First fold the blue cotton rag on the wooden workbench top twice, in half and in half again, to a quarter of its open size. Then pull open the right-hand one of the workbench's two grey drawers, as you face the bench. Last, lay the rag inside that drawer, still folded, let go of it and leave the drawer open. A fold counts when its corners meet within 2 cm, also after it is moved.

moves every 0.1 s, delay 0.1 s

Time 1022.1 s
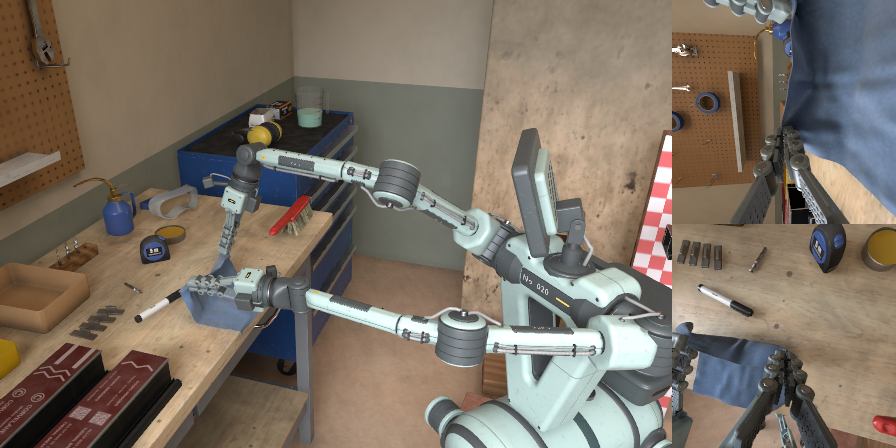C526 R432670560468595497530513595002e528618527 L423673522406509532515597518002e553664460

R528464491499500497500 L529465490498500498500e516438477
R530466490499500496500 L530466489498500497500e521439483
R531470491499499496500 L531470490498501497500e525443487
R532473491499499496500 L532473490497500497500e527449488
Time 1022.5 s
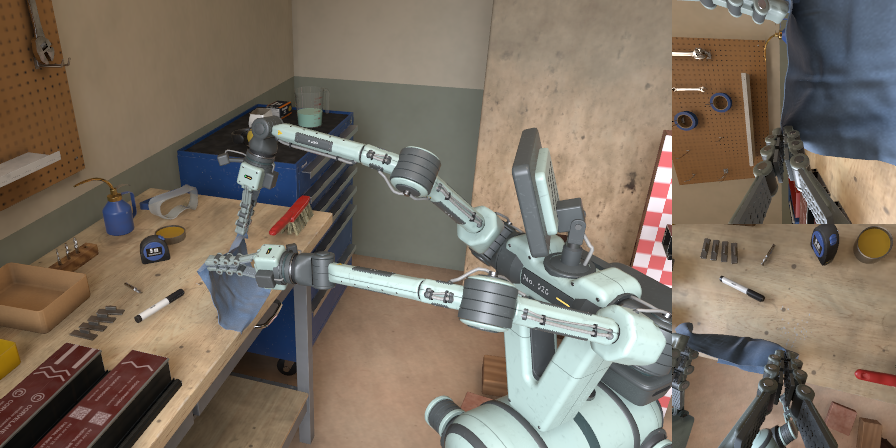C526 R444655556472596495530513594002e537610525 L435658518406512532518597516002e559639450

R534475490499499495500 L534474489496500497500e529453489
R535477489498499495500 L536476489495501497500
R534483490498500496500 L535482490495501497500
R532489490499500497500e524491490 L533489490496500497500
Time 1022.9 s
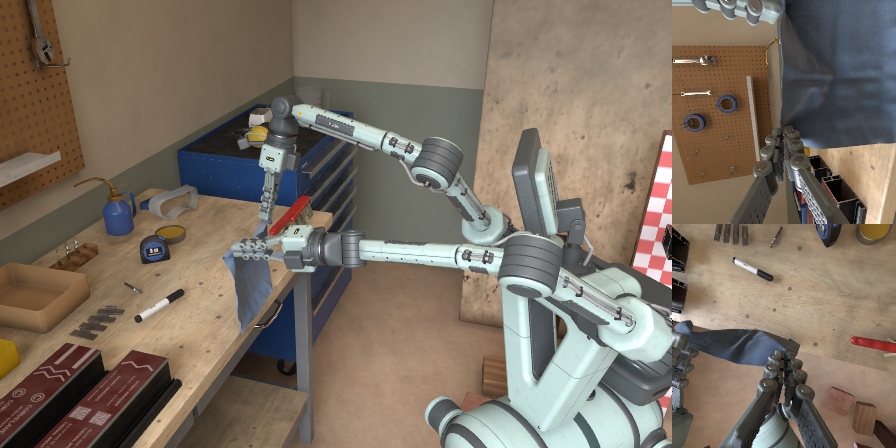C526 R460644552478597493530514595002e547605521 L451647513407518532522597510002e572618444

R531499491 L531498491496501497500
R529507492 L528507492496501498500
R523514493 L523514494497501499500
R517521495e517499490 L516520496498500499500
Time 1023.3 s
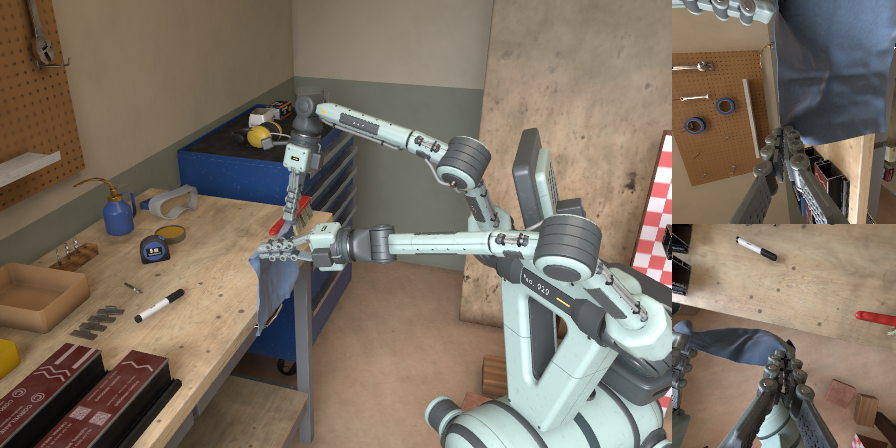C526 R473644548479597492530514595002e558602514 L464647509408522531525597504002e583608440

R509531497e512497496 L508530498498500498500
R503537500e507497501 L503538500
R499537500e503497503 L499538500499500499500
R499530500e500499501 L499531500500500499500
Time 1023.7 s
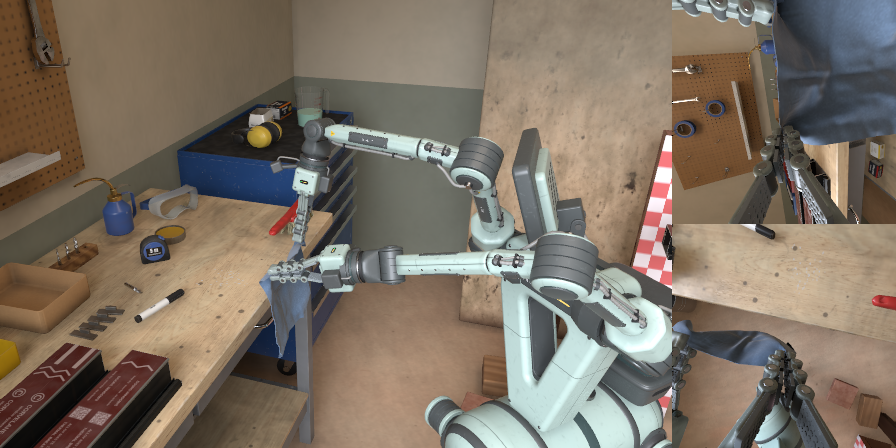C526 R476659547480598492530513595002e564601512 L468661508408525531527596502002e581612434

R501517501 L501517500
L501506500
hold
hold
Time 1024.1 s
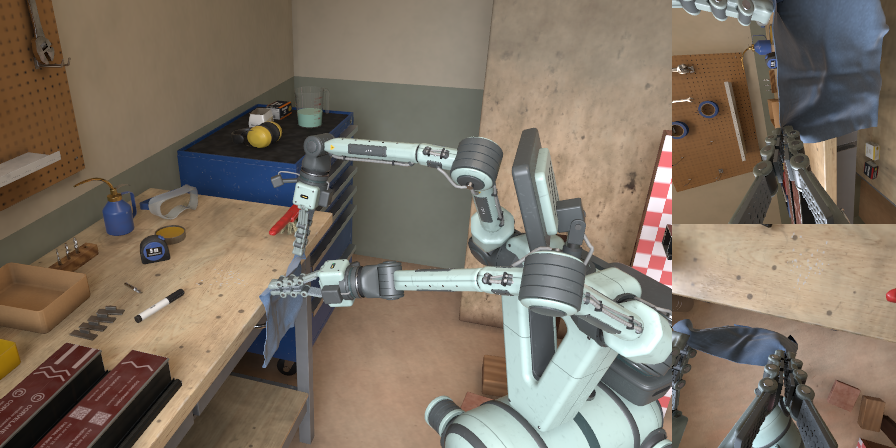C526 R476665547480598493530513595002e564601512 L468668508408525531527596502002e577618432

hold
hold
hold
hold
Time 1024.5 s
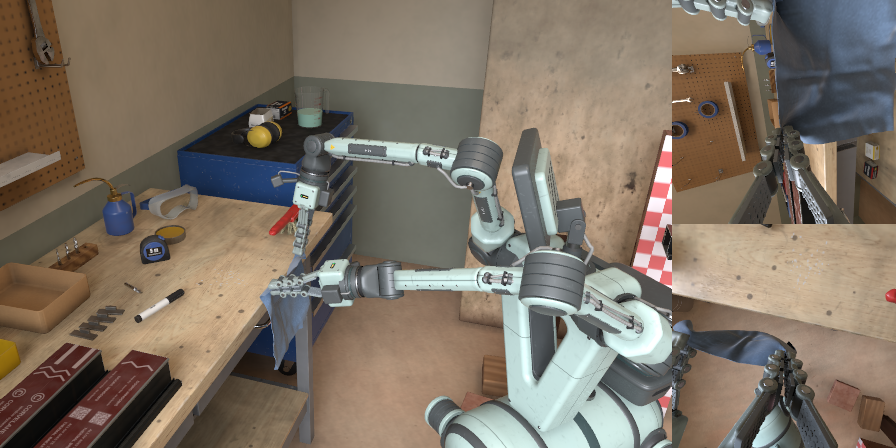C526 R476665547480598493530513595002e564601512 L467668508408525531527596502002e577618432

hold
hold
hold
hold
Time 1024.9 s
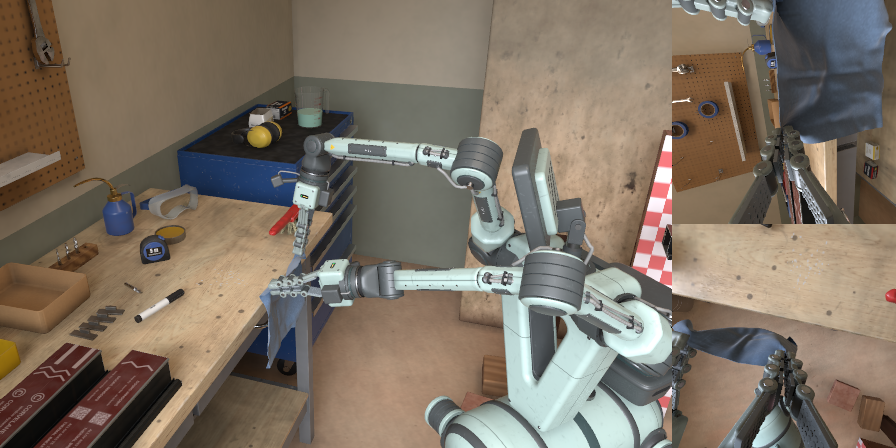C526 R476665547480598493530513595002e564601512 L467667508408525531527596502002e577618432

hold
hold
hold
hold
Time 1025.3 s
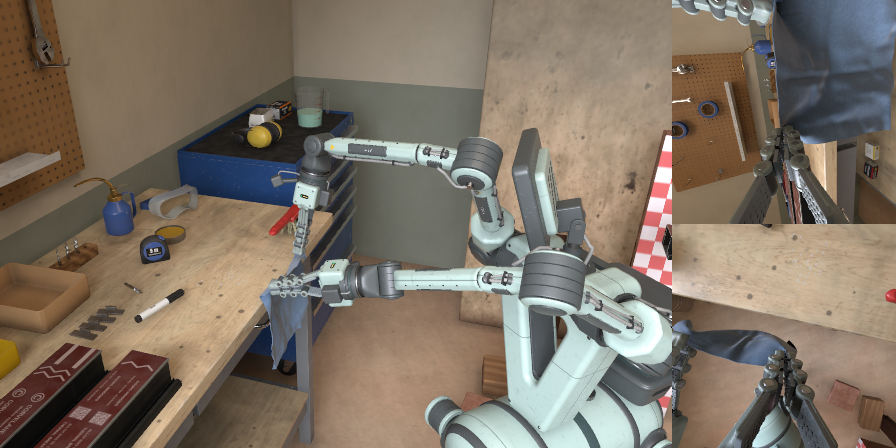C526 R476665547480598493530513595002e564601512 L467667508408525531527596502002e577618432

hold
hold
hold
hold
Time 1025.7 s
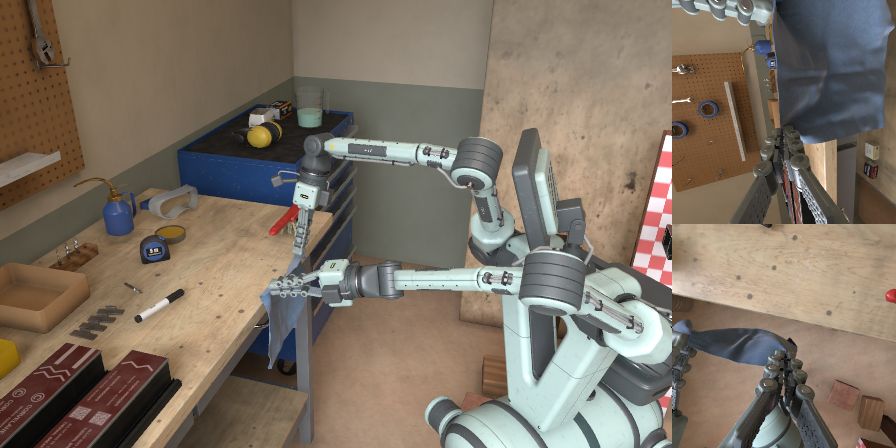C526 R476665547480598493530513595002e564601512 L467667508408525531527596502002e577618432

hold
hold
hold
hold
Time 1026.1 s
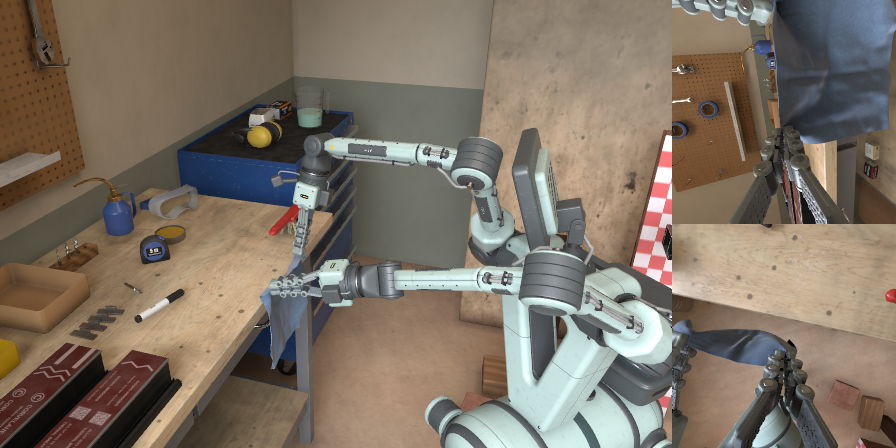C526 R476665547480598493530513595002e564601512 L467667508408525531527596502002e577618432

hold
R495500501500499500500 L496500501
R489500503500498500500 L492500503500499500500
R482501505500497500500 L487500505500498500500
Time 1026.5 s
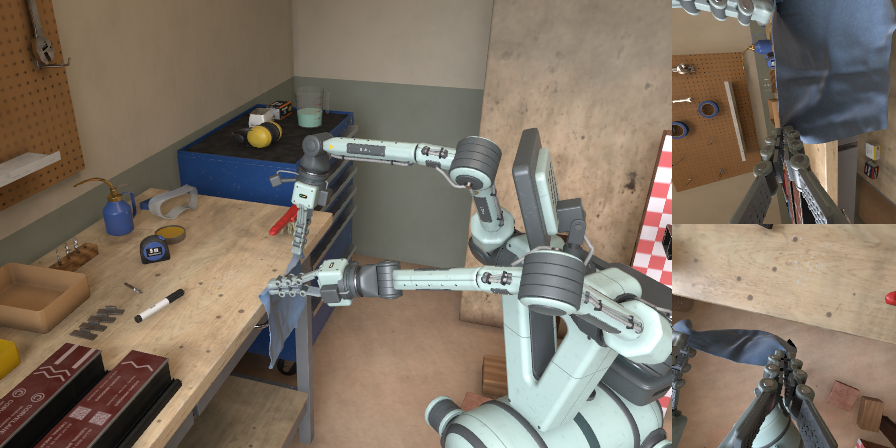C526 R475665547480598493529513595002e563601512 L466667508408525530527596502002e576618433

R477500507500496500500 L484499506500497501500
R473499507500495500500 L482499506500497501500
R473499507499495501500 L482500506500497501500
R478499506499497501500 L484500505500497501500
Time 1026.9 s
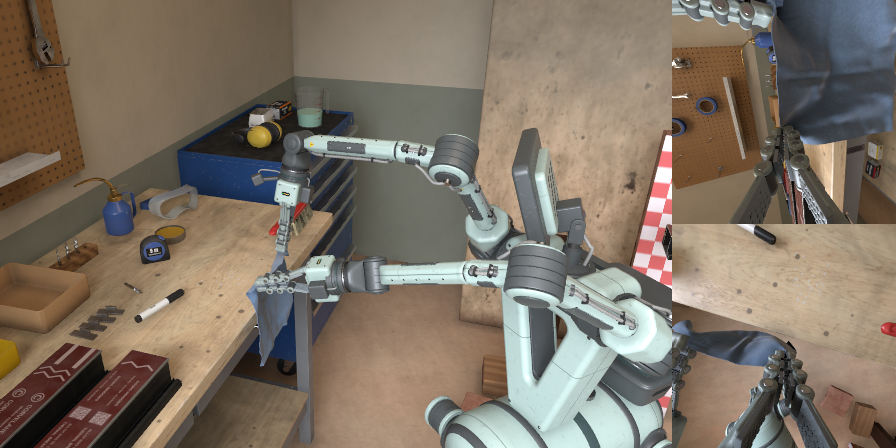C526 R465665550481598491523513597002e554602518 L459667511407525527526596503002e573619439

R484498505500498501500 L488499504
R490497503 L493496502
R495495501 L496495501
R498492501 L498492500
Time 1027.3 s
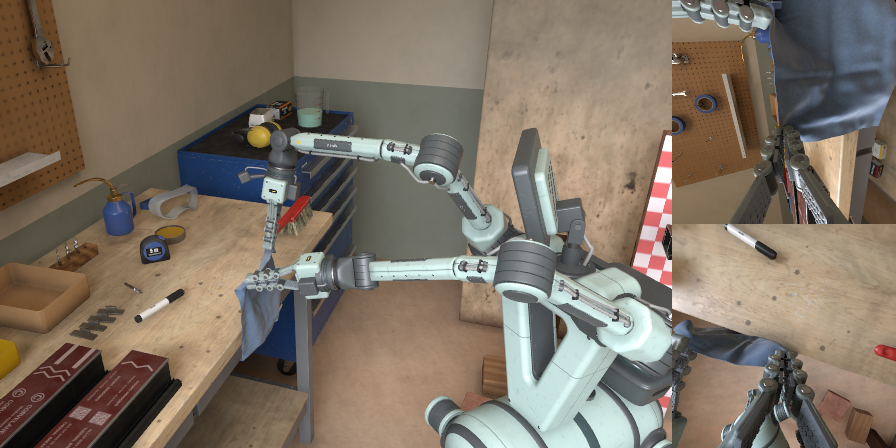C526 R458664552481598491520513597002e548603522 L454666513406524525526597504002e571620444

R498488500 L499488500
R499484500 L499484500
R500481500 L499482501501500500500
R499481500 L499482501e505493503
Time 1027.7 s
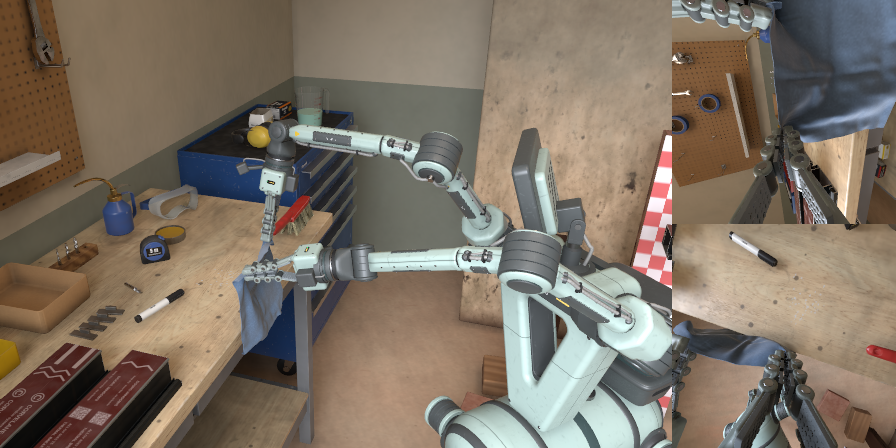C526 R458658552481598491520513597002e547603524 L454660513406524525526597504002e572617446

R498482500 L499483500501500501500
R498486501 L498486500
R498491501 L497491501501500501500
R495499502500501500500e496499506 L493499502501500501500
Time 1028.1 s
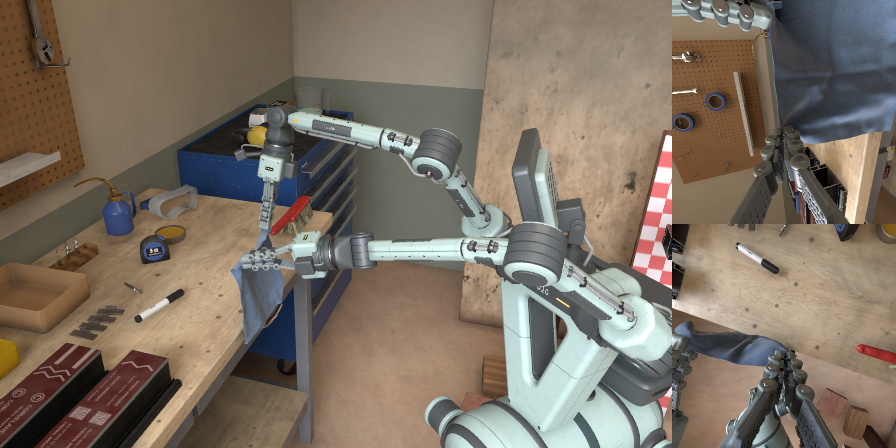C526 R457651552481598491520513597002e547602526 L453654513406523525525597506002e574614447

R490506503500502500500 L487506504501501501500
R485511504500503501500 L479510506502502502500
R482514506500504502500 L475513506502502503500
R478515507500504502500 L472515508503502504500
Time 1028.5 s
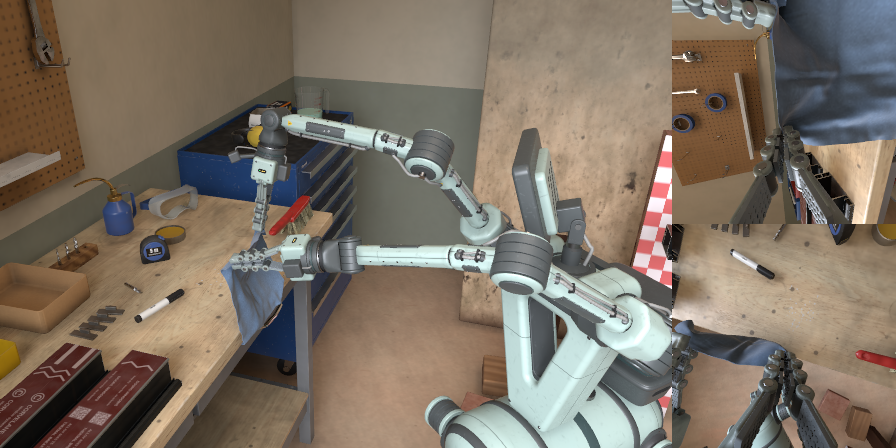C526 R452653554480598491523513596002e544603528 L446657515406520527523597508002e570619449

R475517508501503503500 L469517509505502504500
R470520509501503503500 L465520510506501504500
R470521509501503503500 L465521510506501504500
R474521509501503504500 L471522509505501504500
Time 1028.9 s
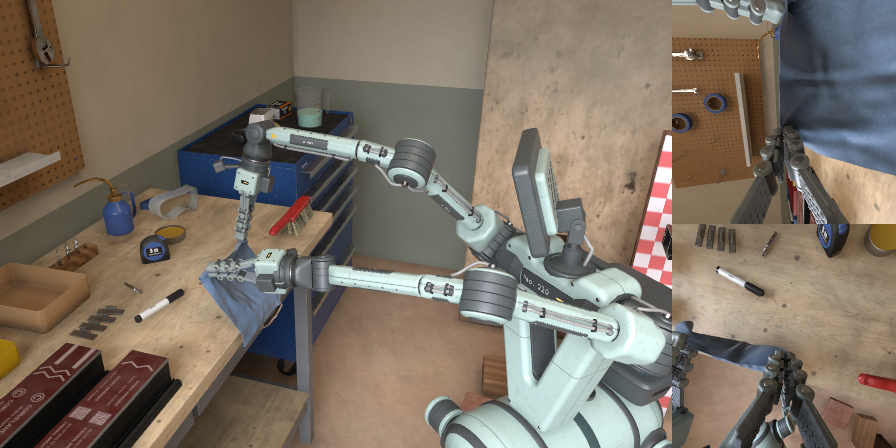C526 R440661557476597494528513595002e536608531 L432664519406513530518597514002e560637452

R480520506501502505500 L478521506504500503500
R488520504501501504500 L486520503
R494520503501501504500 L493520503
R497516501501501504500 L496517502
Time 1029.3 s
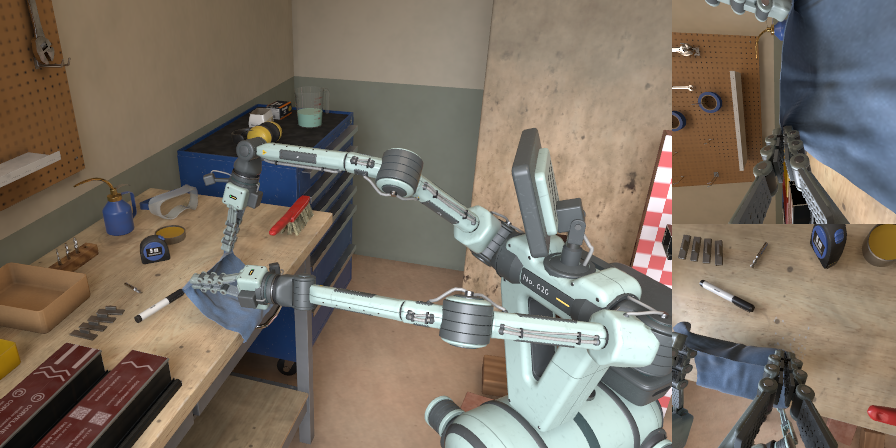C526 R432671560470595496530513595002e530614532 L423674521406509532516597518002e554654460

R499512500 L498513501
R499507500500500501500 L499507500
hold
hold
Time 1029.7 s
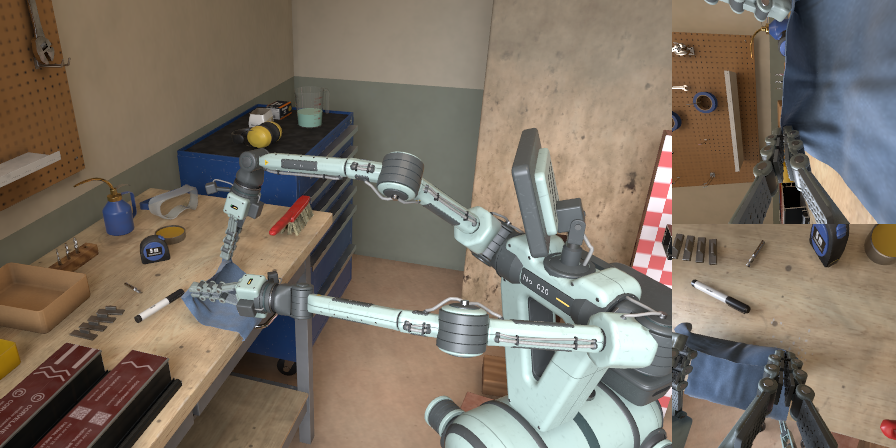C526 R432676560467594497530514594002e530615529 L422678522405509531515597519002e553660461

hold
hold
hold
R497499501 L497500501
R494499501 L495499502
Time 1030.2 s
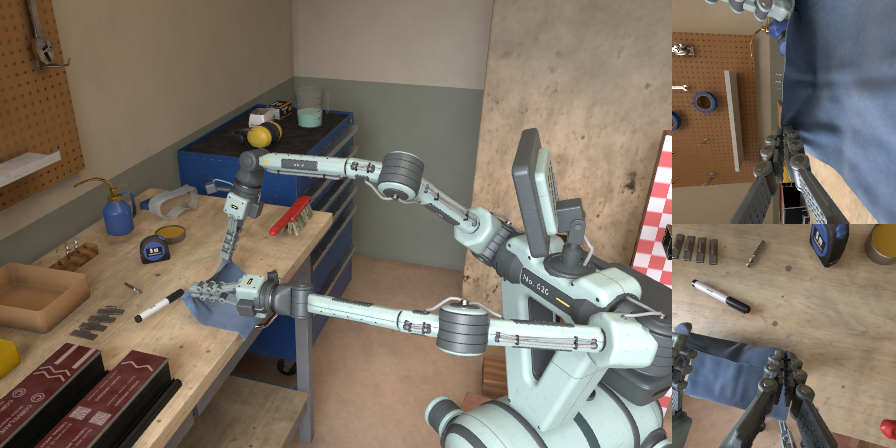C526 R432675560467594497530514595002e530615529 L422678522405509531515597519002e553660461

R493500501 L494499503e499519505
R495500499 L495499500e499526500
R503497497 L501497494e500512489
R512495495500500499500 L510494493499501500500e502492477
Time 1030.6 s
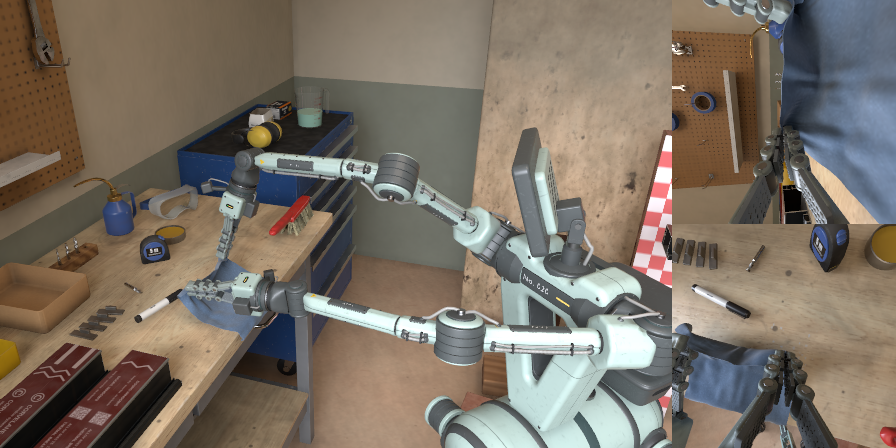C526 R429675560468595497530513595002e528616531 L420678522405510531516597519002e553666463

R520493493501500499500 L520493493497501499500e504476470
R524494492502500498500e519488486 L525495492496501498500e507466469
R526499491 L526500490496500498500e509466473
R527505491502500499500 L525504490495500497500e510467479
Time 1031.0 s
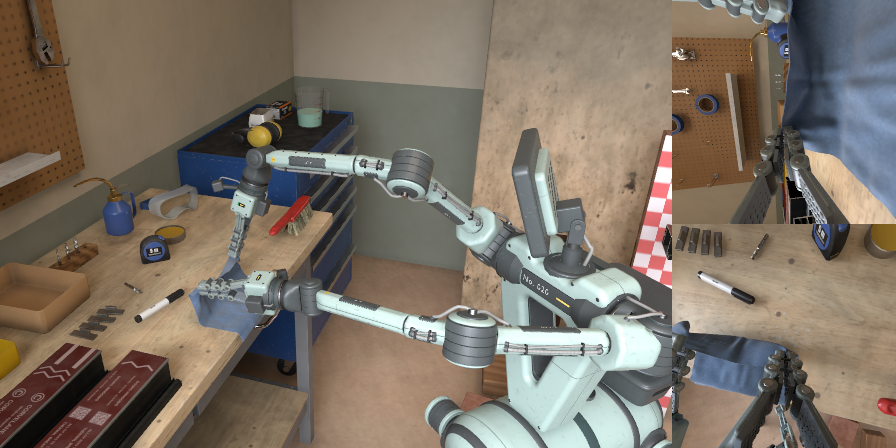C526 R438673557469595498530511595002e535612526 L429675519406512532517598514002e554658451

R526509492503500500500 L524508492494501496500e510469485
R524510492503500500500 L523510492494501496500e510470490
R522513493503500500500 L521513493494501497500e509474494
R520514494503500501500 L518514493494501497500
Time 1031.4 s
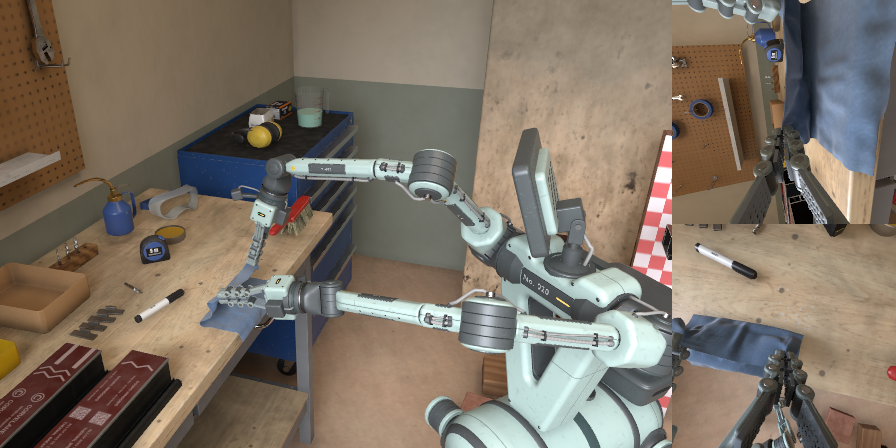C526 R450677554468595502530508595002e544609517 L440679515407519532522597506002e559645444

R515513495503500501500 L514513495495501497500
R511510496502501501500 L510510497496500498500
R506506498 L505505498498500499500
hold
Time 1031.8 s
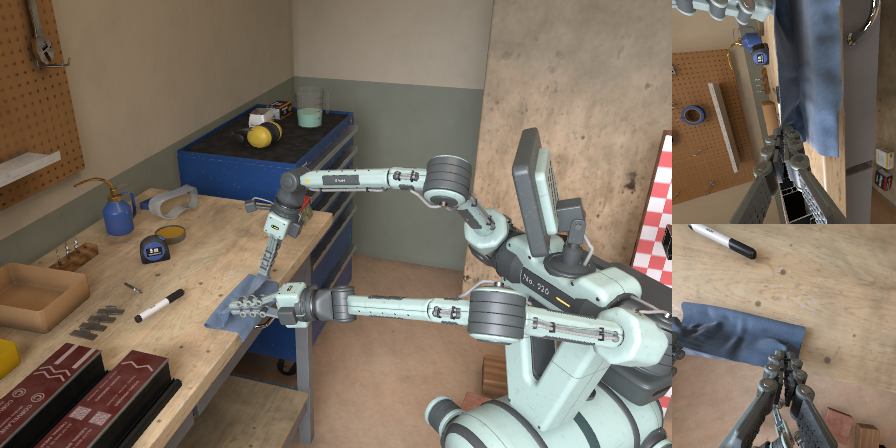C526 R456682552466594506530505595002e551610510 L445684513408524531525597499002e561639442

hold
hold
hold
R495496501 L496496502501500501500
R490492503499499499500 L491492503503499502500
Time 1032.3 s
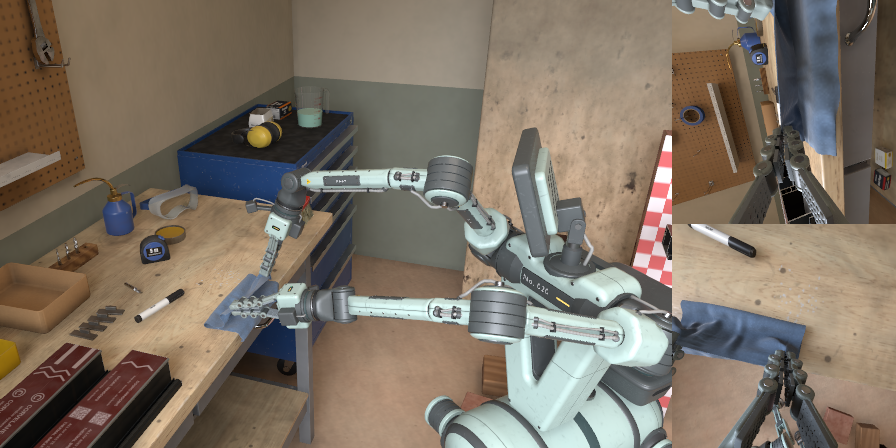C526 R456682552467594506530505595002e551610510 L445684513408524531525597499002e561639441

R484487505497499498500 L485489505505499502500
R479484507496500498500 L480485506507499503500
R476484508496500499500 L478485507507499504500
R476487507497500500500 L478489506506499504500
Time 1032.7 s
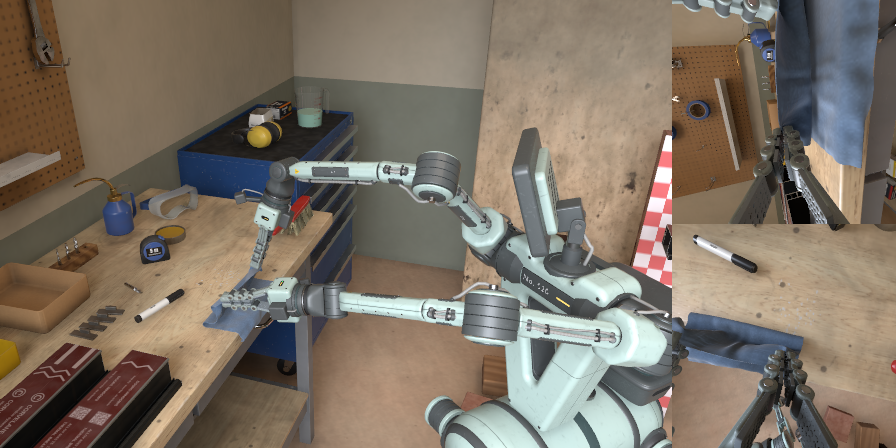C526 R449676554469595502530507595002e545609516 L439679515407519531522597507002e559642444

R476491507498500500500 L477492507505500504500
R475495507498500501500 L476495506505500503500
R474497508498500501500 L475497507504499503500
R475497508498500501500 L475498507503499503500
